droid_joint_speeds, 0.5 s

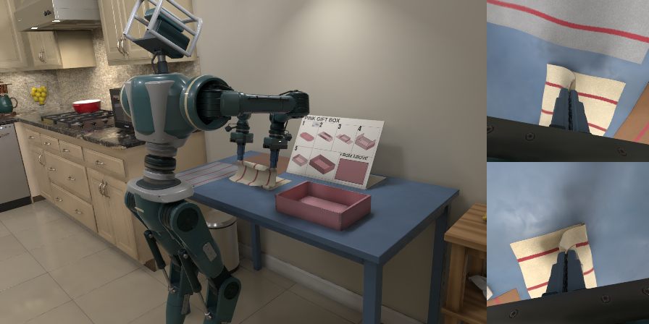R joints 83 28 -103 85 96 -80 -34, 454 -122 899, -21 0 -98, -98 0 21, 3. L joints 84 23 -105 82 98 -78 -33, 455 91 899, -21 -1 -98, 98 -1 -21, 2. Torso joints 452. Base. Camera -717 -1188 1374, 65 70 -28, 72 -69 -7

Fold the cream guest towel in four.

[-0.15, -0.23, 0.03, -0.58, 0.05, -0.03, -0.34, 0.95, -0.16, -0.23, 0.03, -0.58, 0.05, -0.05, -0.34, 1.00, 0.000, 0.000, 0.000, 0.000]
